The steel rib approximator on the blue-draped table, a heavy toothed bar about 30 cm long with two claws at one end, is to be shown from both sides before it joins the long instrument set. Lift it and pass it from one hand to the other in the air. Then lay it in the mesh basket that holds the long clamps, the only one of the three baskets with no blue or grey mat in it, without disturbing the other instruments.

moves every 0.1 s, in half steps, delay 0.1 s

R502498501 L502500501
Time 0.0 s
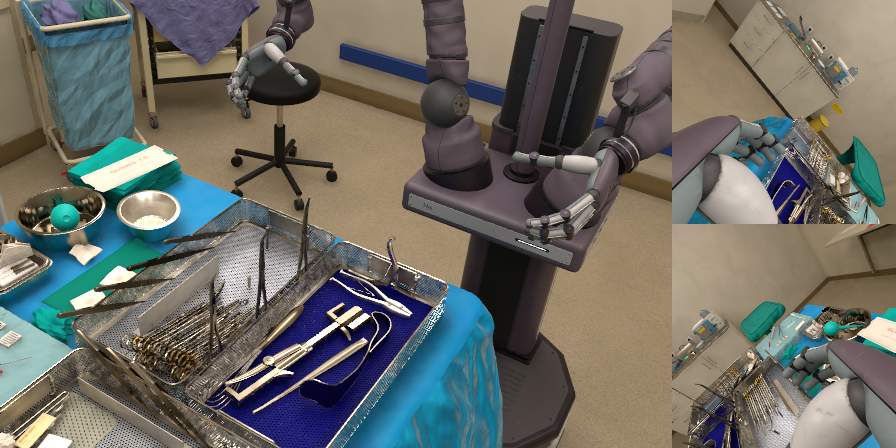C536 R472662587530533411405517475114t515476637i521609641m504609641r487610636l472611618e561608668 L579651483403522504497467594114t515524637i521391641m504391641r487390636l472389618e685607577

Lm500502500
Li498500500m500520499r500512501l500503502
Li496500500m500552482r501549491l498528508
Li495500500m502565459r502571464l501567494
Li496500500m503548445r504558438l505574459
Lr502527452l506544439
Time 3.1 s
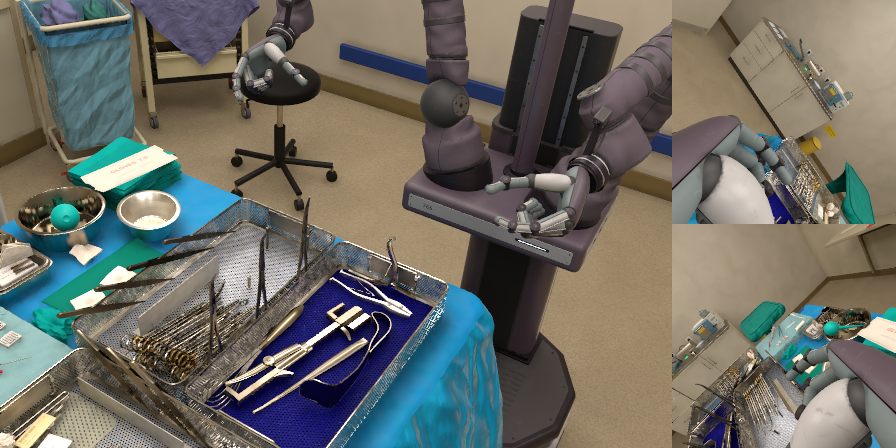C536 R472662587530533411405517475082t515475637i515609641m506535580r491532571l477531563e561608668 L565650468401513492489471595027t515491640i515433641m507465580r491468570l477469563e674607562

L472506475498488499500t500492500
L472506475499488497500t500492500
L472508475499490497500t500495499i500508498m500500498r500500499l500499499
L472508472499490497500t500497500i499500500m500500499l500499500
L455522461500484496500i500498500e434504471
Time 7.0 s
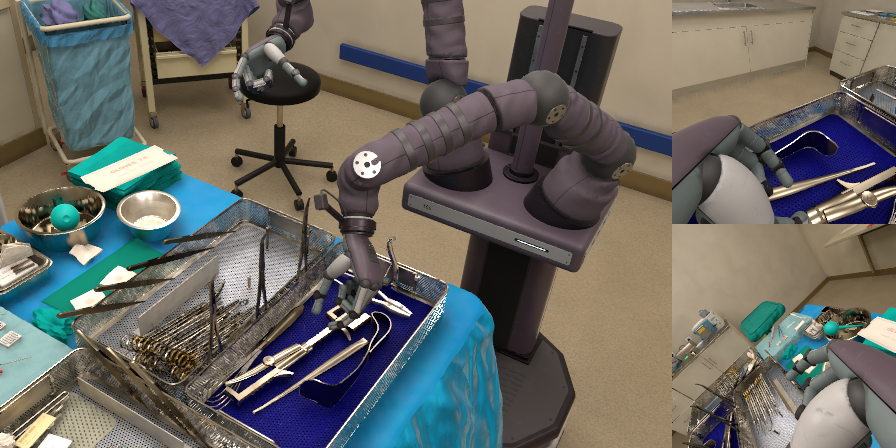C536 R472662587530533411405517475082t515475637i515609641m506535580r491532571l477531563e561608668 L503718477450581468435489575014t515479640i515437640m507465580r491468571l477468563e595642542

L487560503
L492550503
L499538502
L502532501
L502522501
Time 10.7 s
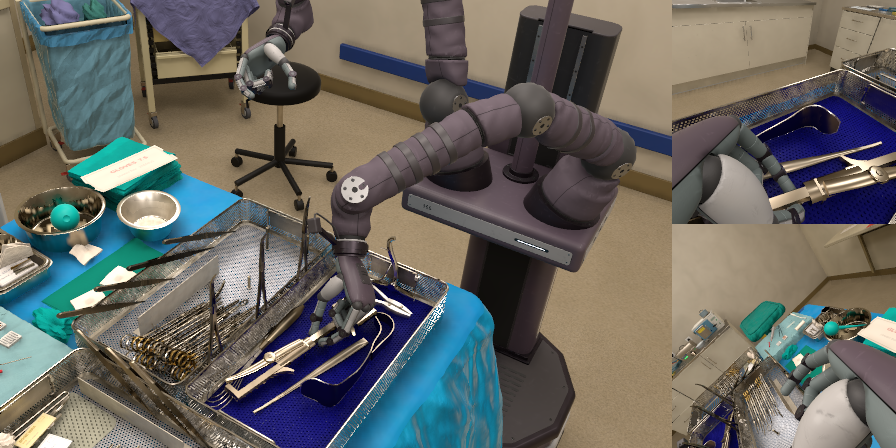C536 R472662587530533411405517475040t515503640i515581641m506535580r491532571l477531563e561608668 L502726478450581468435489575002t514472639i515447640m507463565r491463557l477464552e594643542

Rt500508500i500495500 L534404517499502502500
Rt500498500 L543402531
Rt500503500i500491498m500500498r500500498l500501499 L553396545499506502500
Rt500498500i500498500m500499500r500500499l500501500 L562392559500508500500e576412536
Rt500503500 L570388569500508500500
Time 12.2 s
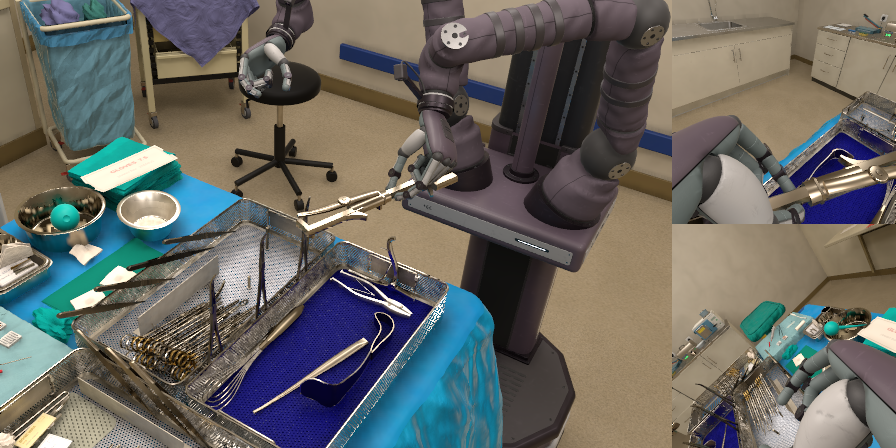C536 R472662587530533411405517474026t515512640i515571641m506535580r491532570l477532562e561608668 L533670511446581476449491586002t514471639i515447640m507463565r491463557l477464551e639607559

R499486497504486509500 L440478561495546497500
R494482495506478514500 L423488559495550497500
R488482492509472518500 L415494557495552497500
R484482487511466522500 L413494557495552497500
R480486483514464525500 L411496556496554498500
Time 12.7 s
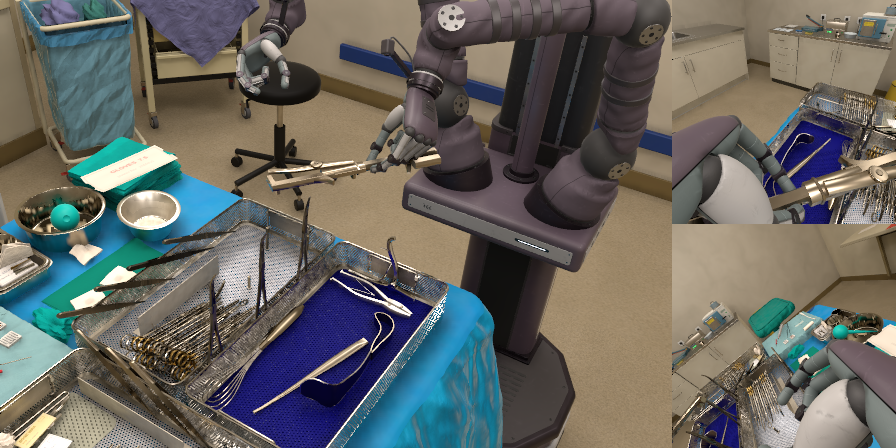C536 R471660586538539416407511464026t515512640i515571641m506535580r491532570l477532562e555608665 L519665525443582493480495598002t514472639i515447640m507463565r491463557l477464551e636608559

R476490481518464527500 L411496556496554498500
R475492478519464525500 L411494556496554498500e451518486
R472496475520466526500 L410494557495552497500
R469498473523468525500 L410494557495552497500
R468498470524468528500 L410494557495554497500
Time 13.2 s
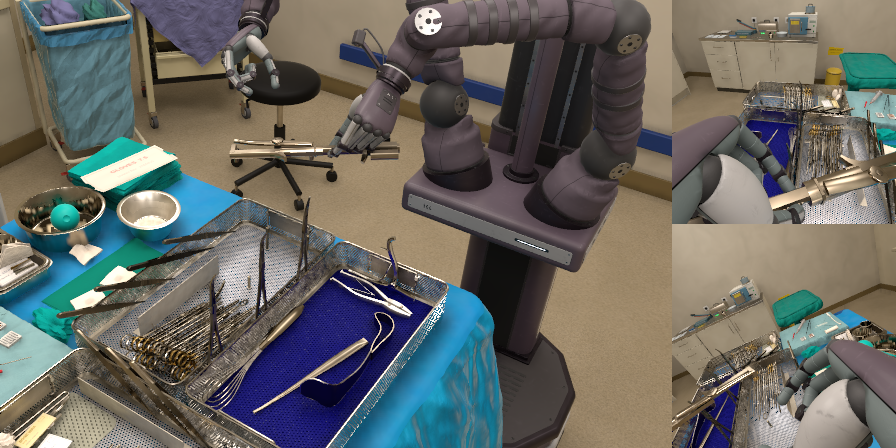C536 R467659583547554431417502445026t515512640i515571641m506535580r491532570l477532562e547608658 L503666536446584509512497599002t514472639i515447640m507463565r491463557l477464551e628611556

R468496466526470529500 L409494555496554498500
R469492464526472529500 L409494555496554498500
R469490464527474530500 L409494555496552498500
R469486464527476530500 L414496555496550498500
R471482465526480529500 L421496549498546499500
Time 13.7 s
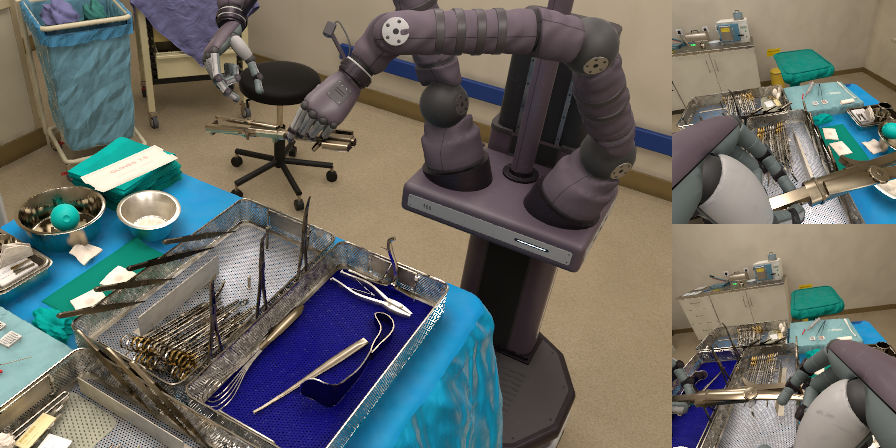C536 R460660578547573451429499429026t515512640i515571641m506535580r491532570l477532562e537610648 L485666548455586524547499588002t514472639i515447640m507463565r491463557l477464551e615619551

R475480469522484527500 L436496542498538499500
R481480475518488522500 L452494532499528502500
R489484483512492515500 L471494521499518502500
L485494512
R500494496504496505500 L495494506
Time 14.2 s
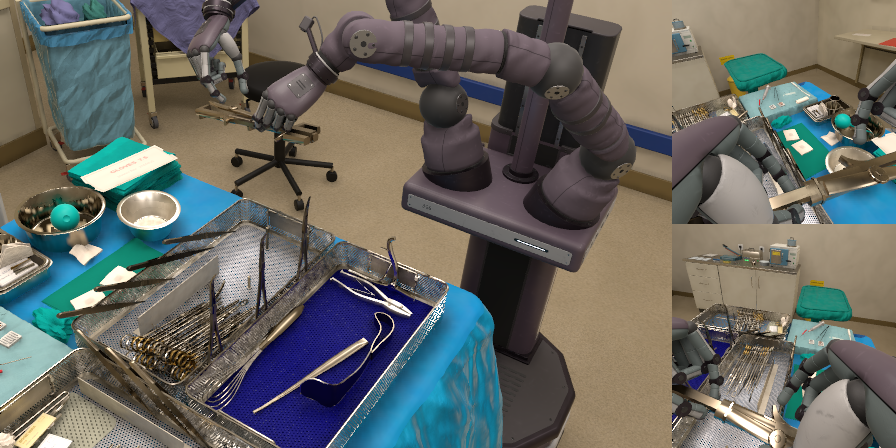C536 R454658573539587468438499421026t515512640i515571641m506535580r491532570l477532562e533611641 L472666556464587533567500574002t514472639i515447640m507463565r491463557l477464551e602629549

R503496499501498503500
hold
hold
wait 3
R506496501
hold
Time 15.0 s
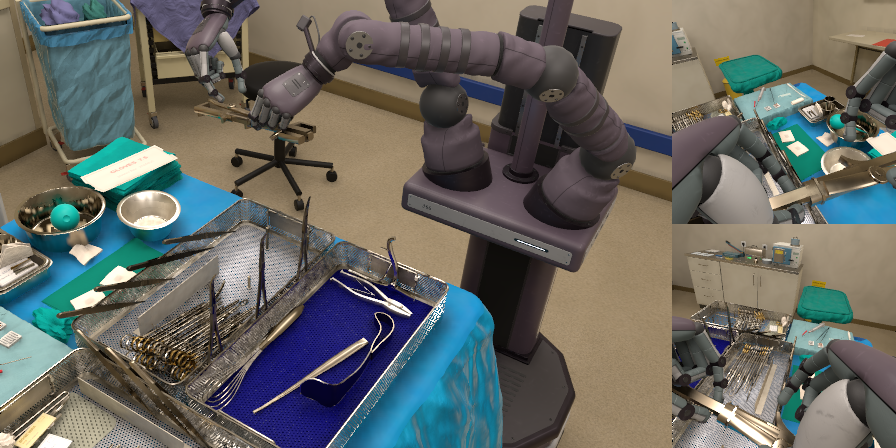C536 R453657573537588470439499421026t515512640i515571641m506535580r491532570l477532562e533611641 L471666557464587533568500573002t514472639i515447640m507463565r491463557l477464551e601630549

L504494500502502501500
R505496503
hold
hold
hold
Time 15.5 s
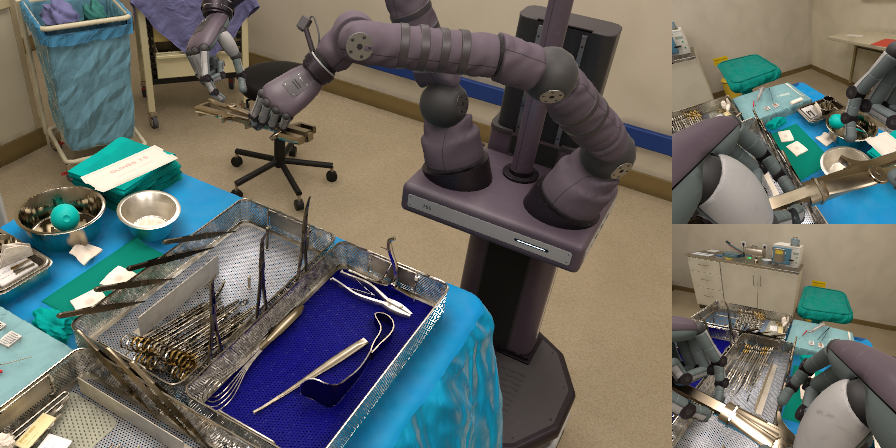C536 R454657573537588470439499421026t515512640i515571641m506535580r491532570l477532562e533611641 L471666557465587534569499573002t514472639i515447640m507463565r491463557l477464551e601631548

R505502498
R510510494
R517528489500498500500
R522542482500496500500
R526550480
R526548480500496500500
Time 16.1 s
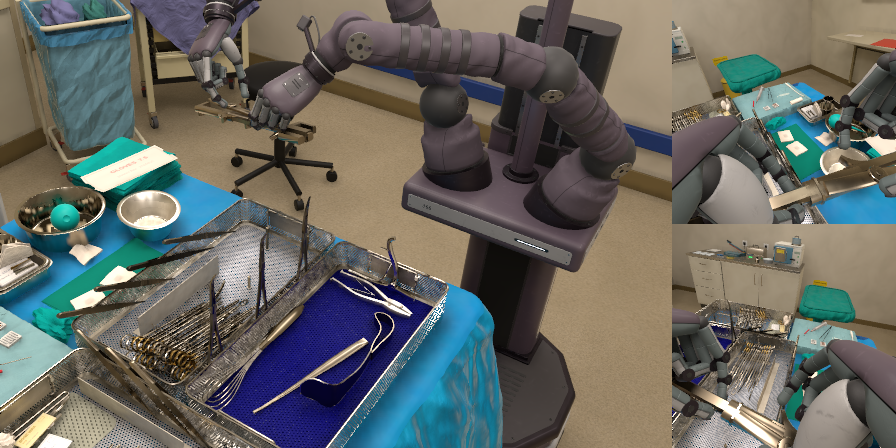C536 R456662571538588470440499420026t515512640i515571641m506535580r491532570l477532562e534610641 L471666557465587534569499573002t514472639i515447640m507463565r491463557l477464551e601631548

R522542482
R520534488
R515526492
R512516495
R508508497
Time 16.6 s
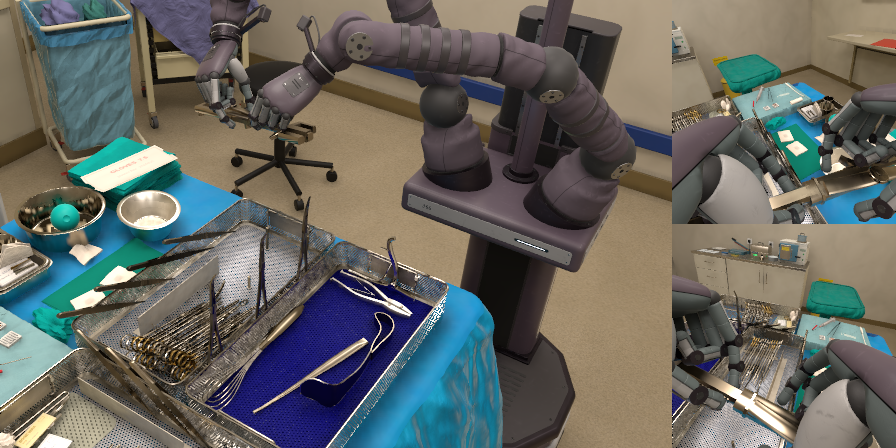C536 R459669568538588471441499419026t515512640i515571641m506535580r491532570l477532562e534610642 L471666557465587534569499573002t514472639i515447640m507463565r491463557l477464551e601631548

hold
hold
hold
Rt500505500i500495500
hold
Rt500505500i500495500
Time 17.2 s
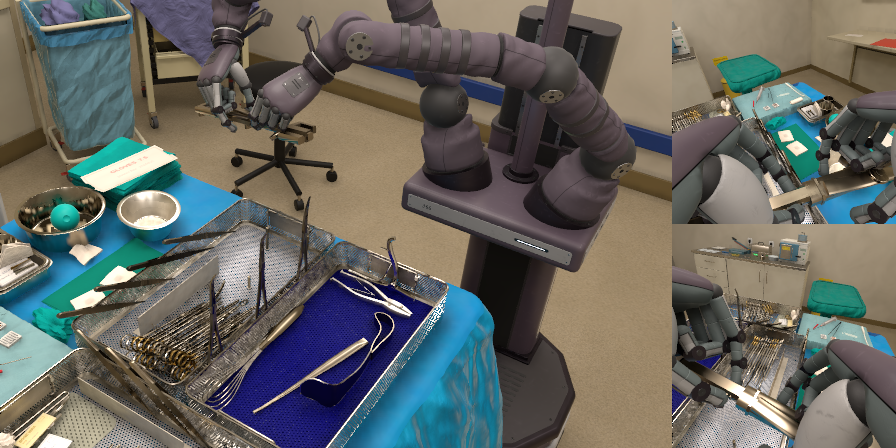C536 R459671568538588471441499419024t515513640i515570641m506535580r491532570l477532562e534610642 L471666557465587534569499573002t514472639i515447640m507463565r491463557l477464551e601631548

Rt500504500i500495500
Rt500504500i500495500
Rt500504500i500495500
Rt500505500i500495500
Rt500505500i500495500
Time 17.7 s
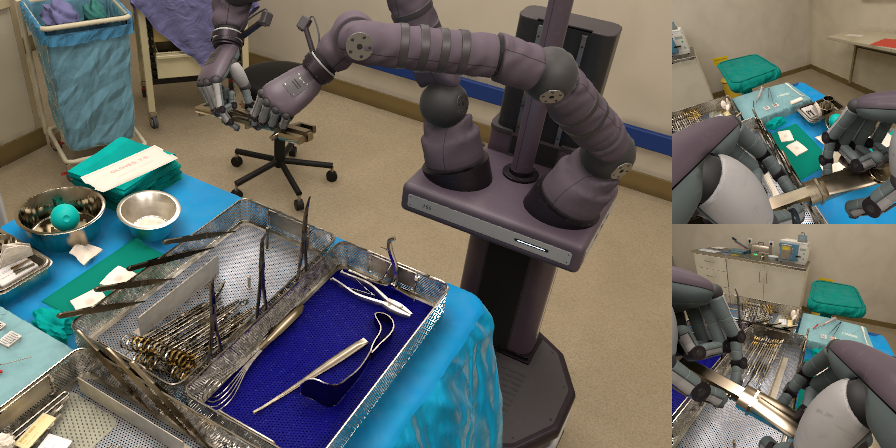C536 R459671568538588471441499419013t515521640i515562641m506535580r491532570l477532562e534610642 L471666557465587534569499573002t514472639i515447640m507463565r491463557l477464551e601631548

Rt500505500i500495500
Rt500505500i500495500
Rt500505500i500499500
Rt500505499
Rt500502499
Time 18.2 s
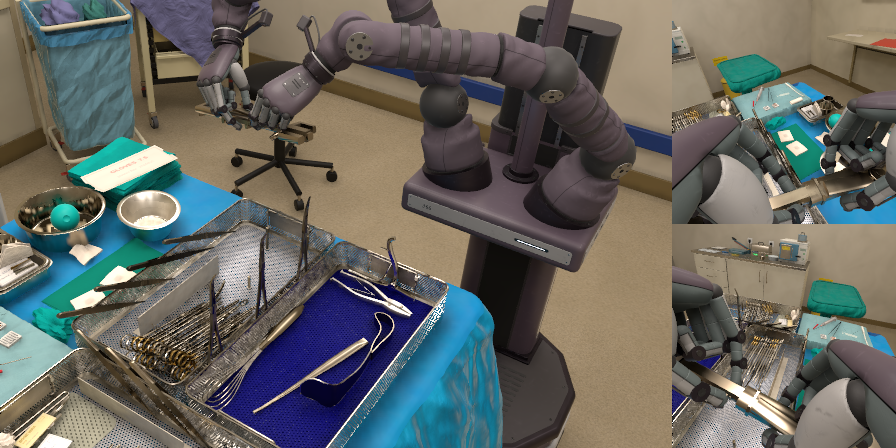C536 R459671568538588471441499419003t515528640i515557641m506535580r491532570l477532562e534610642 L471666557465587534569499572002t514472639i515447640m507463565r491463557l477464551e601631548

Rt501512496i502484494m500500498r500500498l500500499
Rt502525492i504472487m500500496r500500496l500501497
Rt503534486i505465480m500500496
Ri506469483m500500496r500501497l500501497
Rt503530488i505473486m500500496r500501497l500501497
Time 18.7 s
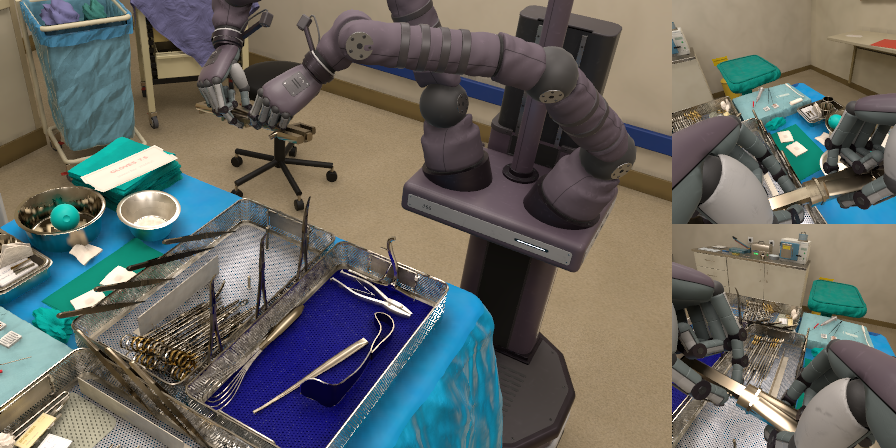C536 R460671568538588472442499419000t516533638i515550638m507535575r491533565l477533559e534610642 L471665557465587534569500572002t514472639i515447640m507463565r491463557l477464551e601631548

Rt503530487i505473485m500500496r500501497l500501497
Rt501523491i503479489m500500496r500501497l500501497
Rt501521492i503481490m500500496r500501497l500501497
Rt501524491i503477488r500501497
Rt501522492i502478489m500501496r500501497l500501497
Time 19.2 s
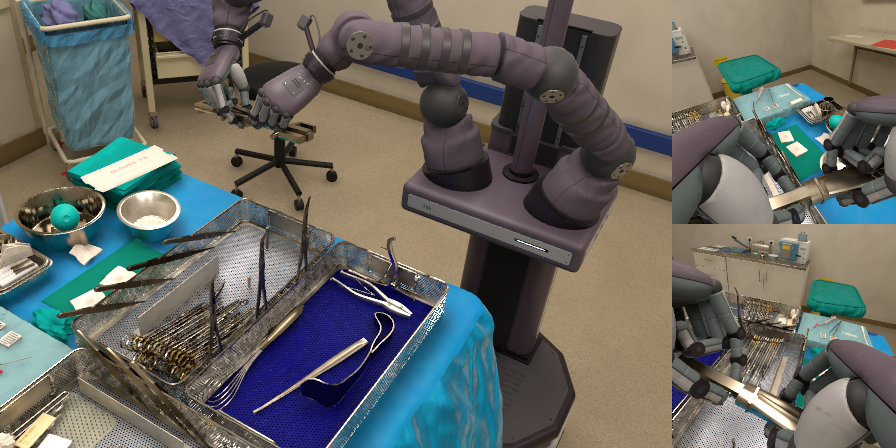C536 R459671568538588471441499419000t516535638i517550639m507536569r491536559l477535554e534610642 L471665557464587534569499573002t515472639i515447640m507463565r491463557l477464552e601630548

Rt501521493i502480490
Rt501520493
Rt502525490i504477487m500501499 L504500502t501483495i503518492
Rt501520492i502481490 Lt500499500i500500501
Rt501520493 L504502502t500502500i500498500
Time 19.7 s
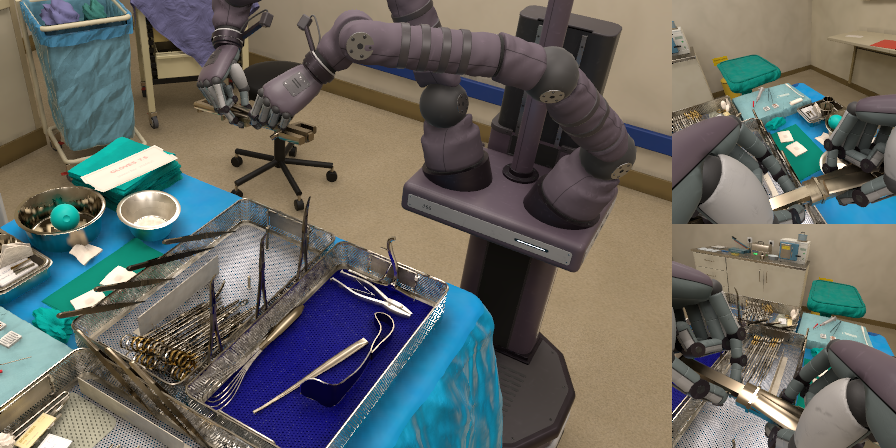C536 R459671568538588471441499419000t516535638i517549639m506537566r491537557l477535552e534610642 L471665557464587534569499573002t514472639i515447640m507463565r491463557l477464552e601631548

Lt500504500i500496500
Lt500509499i500491499m500501503r500502503l500501503
Li500490500m500502508r500502506l500502505
Lt500504500i500494500m500503509r500502506l500503508
Rt502523491i502478488 Lm500501509r500501507l500501506
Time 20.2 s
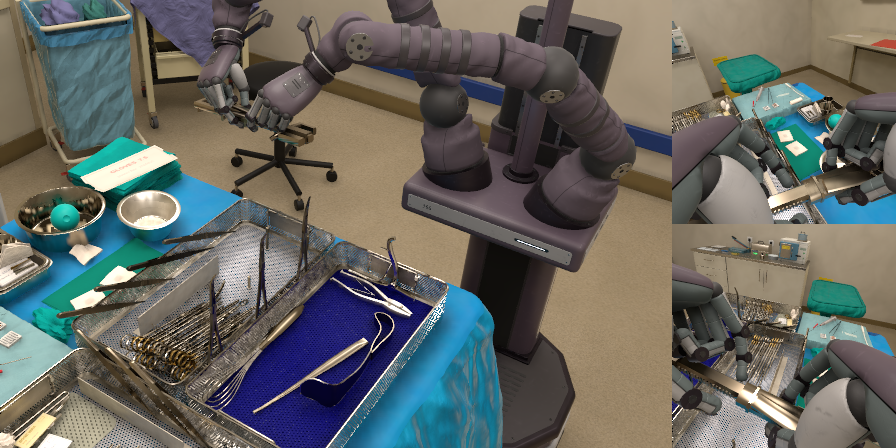C536 R459671568538588471441499419000t516535638i517550639m507537566r491537557l477535552e534610642 L471666557464587534569499573016t514482639i515436640m507465571r491465562l477466555e601631548

Rt502526489i503475486 Lt501498501m500500506r500502506l500500506
Rt503529487i504472483 Lm500499504r500502505l500501506
Lr500501503l500502505
Rt502522491i504478488 L504496500l500502504
Rt501518493i503482491r500500501 L508486497m500500501r500500501
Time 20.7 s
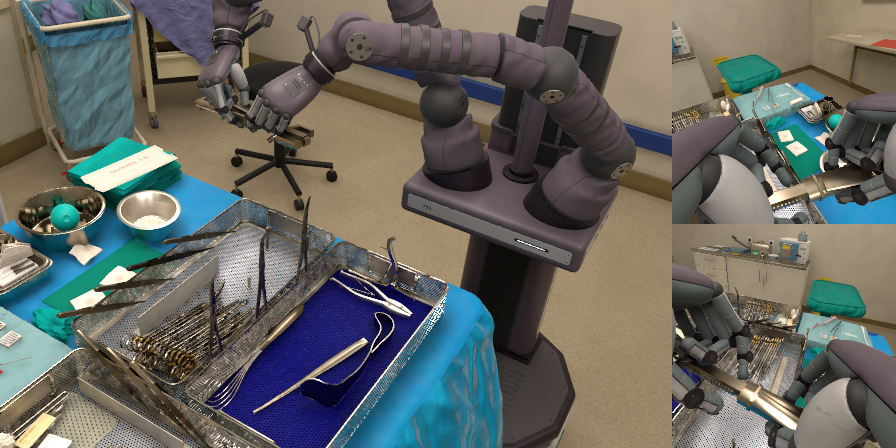C536 R460671568538588472441499419000t517536638i515549638m507537565r491537556l477535552e534610642 L471666557465587534569499573015t515480640i515436640m507465579r491468569l478468565e601631548

L513472491
Rt501519493 L524456483499498502500l500500498
R504496500 L540442473500496500500l500499497e530474499
R505502496500506500500 L560442466500490500500l500499497e552460500
R505510489500510500500 L584448458500482500500e575446498
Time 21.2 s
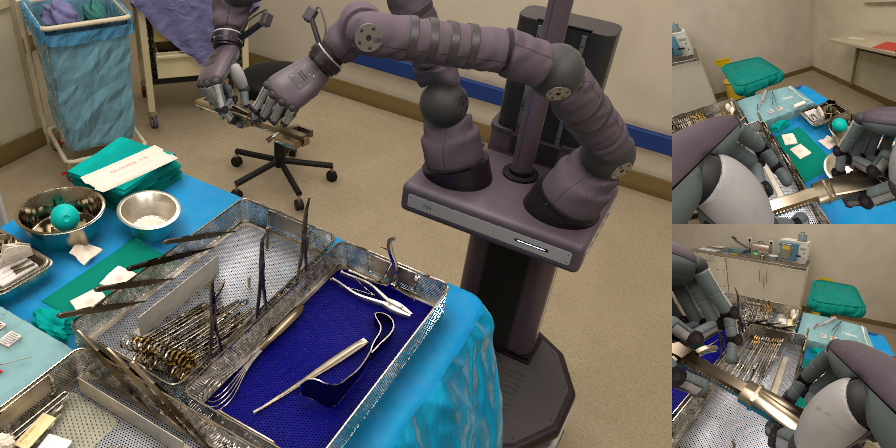C536 R459671568538588471441499419000t517536638i515550639m507537565r491537556l477535552e534610642 L474660554464587534568500573015t515480640i515436640m507465580r491468570l478468564e603629548

R505524478502520501500 L605462453500474500500l500500499
R507538465502530501500 L622472450500468500500
R505554455504540502500 L629480449498464499500
R507564447504546502500t501522492i504478489 L635484447498462499500
R505572442504550502500t501525489i505475486 L635484447498462499500
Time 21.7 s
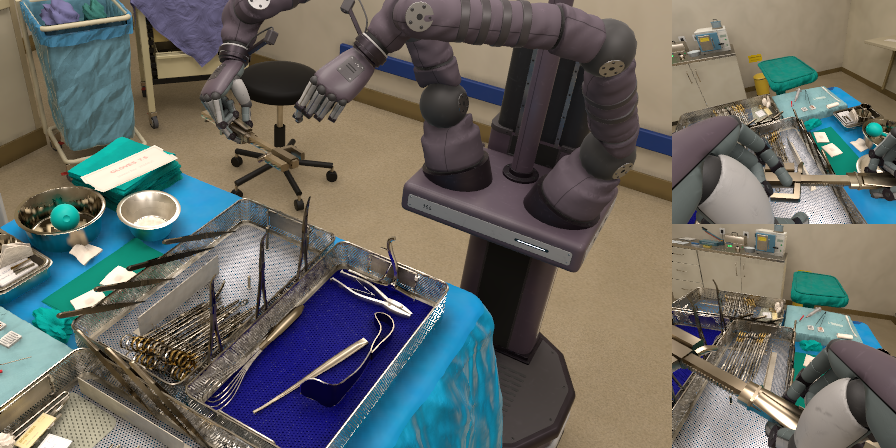C536 R459680561531589467426501433000t516536638i515550639m507537565r491537556l477535552e536609643 L497653543457587525551500586015t515480640i515436640m507465580r491468570l478468563e627614549

R506574440504552505500t502528488i505472484 L635484447501462498500
R506568440503550504500 L621486452501466498500
R507558447502544505500t501528488i505472484 L598490462501472498500
R508550450500538504500i505471484e509494455 L577492472499478497500
R508548453500534504500e520492434 L559494481500484500500
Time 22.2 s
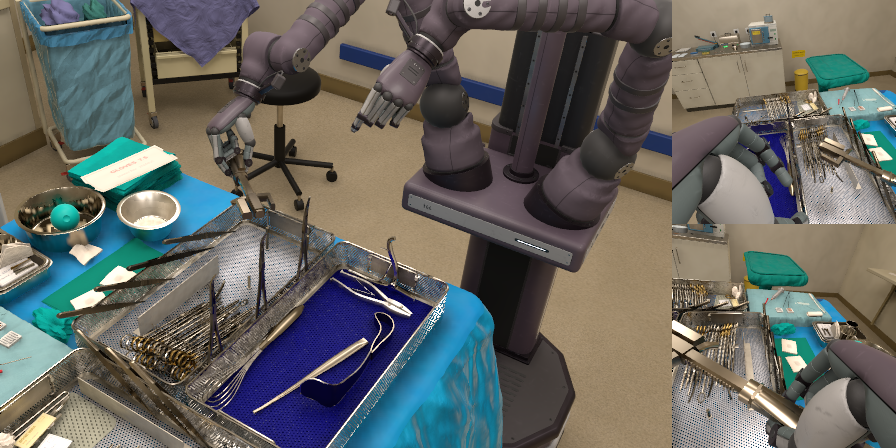C536 R459694550519591462409502459000t517538637i516549638m507537565r491537556l477535552e537609638 L518651534453587515531500595015t515480640i515436640m507465580r491468570l478468563e646608553

R509548451501534503500 L543494486500490500500
R509548451501536503500 L530496489500492500500
R507548452503540504500t501529487i505471483
R505550451502542505500
R503544454502540505500t500522491i504477488
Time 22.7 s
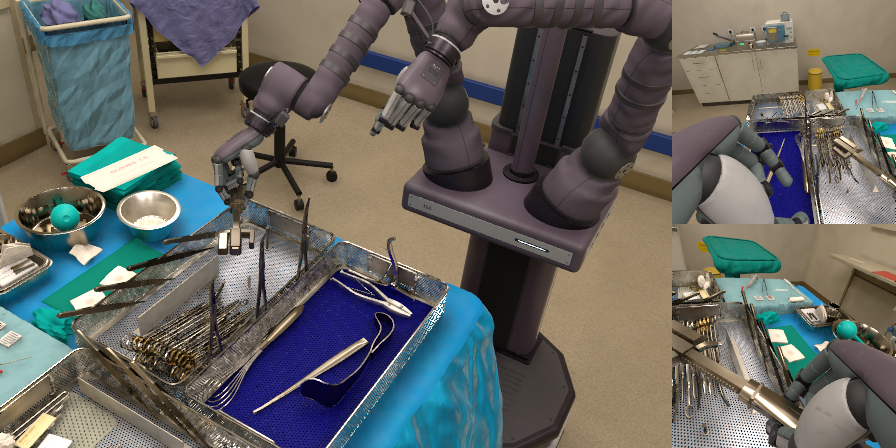C536 R460705541510592461402502480000t517538637i516549639m507537565r491537556l477535552e543608621 L524650531452587513526500597015t515480640i515436640m507465580r491468570l478468563e650607555

R502536461502534505500t499519493i503480490
R502526474500524504500 L504496502
R501516485501516503500t500519493
hold
R502500496 L504498502
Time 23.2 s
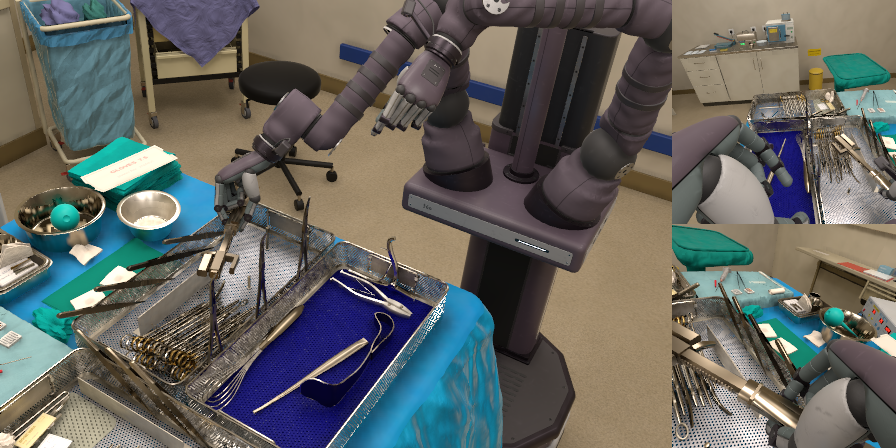C536 R459712535500592461400500499000t516537638i518548639m507537566r491537557l477535552e556614595 L524650531452587513525500597015t515480640i515436640m507465580r491468570l478468563e650607555

hold
hold
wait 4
R501492503
hold
hold
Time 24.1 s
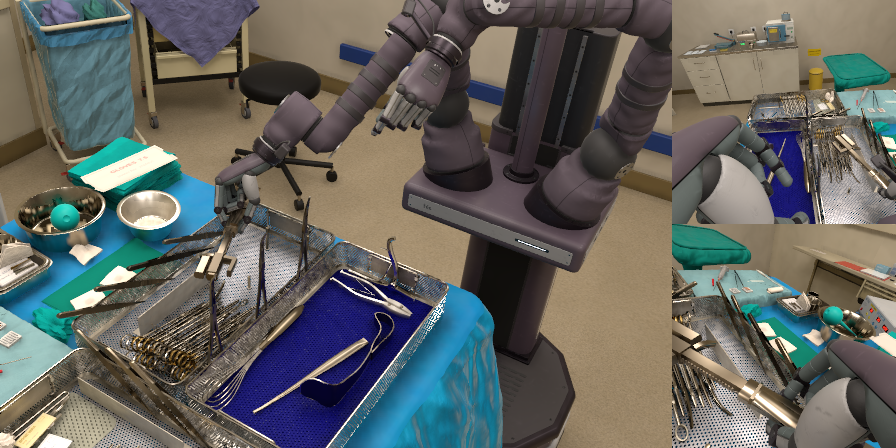C536 R459712534500592462400500500000t516538638i518548639m507537566r491537557l477535552e557614593 L524650531452587513525500597015t515480640i515436640m507465580r491468570l478468563e650607555

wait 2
R503502499
R502512496500502500500
R503530490504504497500
R503548486505504496500t501519493i501480490
R502556487505504496500
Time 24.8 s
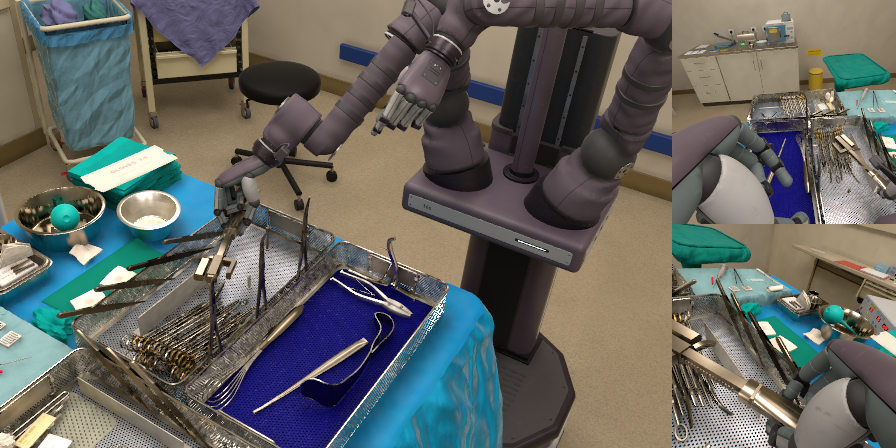C536 R459715533500593463400501501000t516538638i518548639m507537565r491537557l477535552e556617590 L524650531452587513525500597015t515480640i515436640m507465580r491468570l478468563e650607555

R503556490505504496500
R503546495
R504536497
R502532501
R502528501
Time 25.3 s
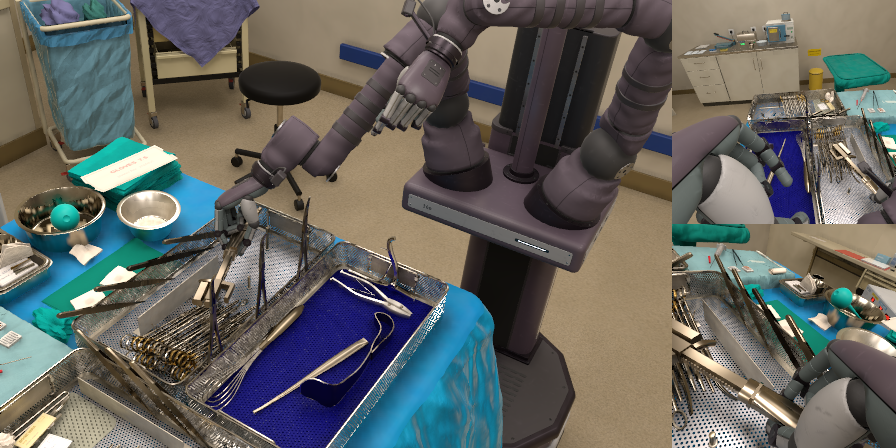C536 R459725532502594466400503503000t517538638i518549639m507537565r491537557l477535552e555621584 L524650531452587513525500597015t515480640i515436640m507465580r491468570l478468563e650607555

R501528503
R501526503
R503520504
R502512501
R502504501
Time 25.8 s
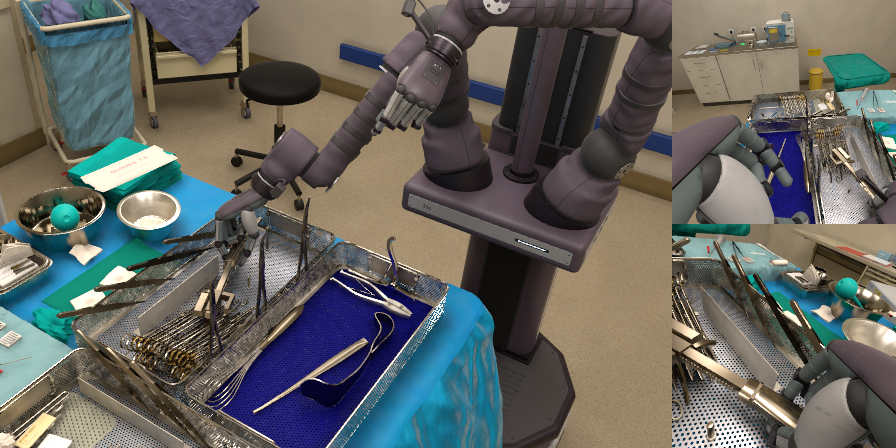C536 R459731532502594466400503503000t517538638i518549639m507537565r491537557l477535552e554625579 L524650531452587513525500597015t515480640i515436640m507465580r491468570l478468563e650607555

hold
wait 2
Rt502514495i501484492
Rt501505499i500494498
Rt500499500i500501500
Rt499497500i500503500
